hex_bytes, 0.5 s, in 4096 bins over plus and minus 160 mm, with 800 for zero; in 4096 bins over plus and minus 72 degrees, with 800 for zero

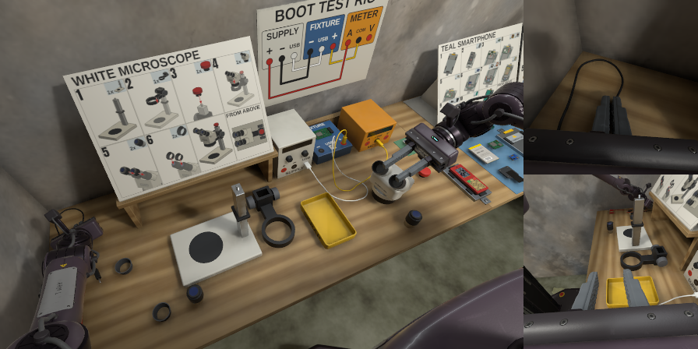R 306 525 448, -83 41 -38, -41 0 91, 34. L -545 747 430, -50 58 65, 79 0 61, 3. Base. Camera 762, -1 77 64, 100 1 0

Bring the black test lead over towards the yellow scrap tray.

800800800800800800B017EE7FA811800800800D61800800800
